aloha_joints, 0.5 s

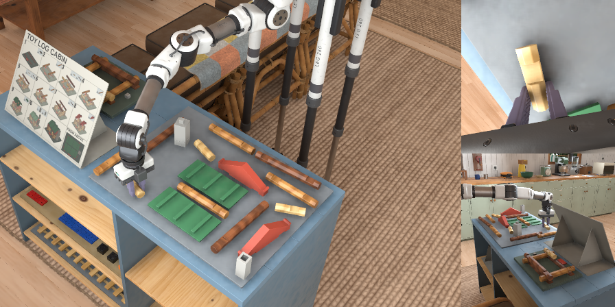R joints 15 89 -109 43 -76 77 125, 923 69 25, -2 1 -100, -99 15 2, 25. Torso joints 650. Base. Camera 1653 1036 1360, -55 -46 -70, -67 74 5
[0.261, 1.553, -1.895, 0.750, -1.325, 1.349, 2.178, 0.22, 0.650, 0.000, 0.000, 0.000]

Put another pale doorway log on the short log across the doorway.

[0.278, 1.614, -1.875, 0.784, -1.305, 1.399, 2.191, 0.00, 0.650, 0.000, 0.000, 0.000]
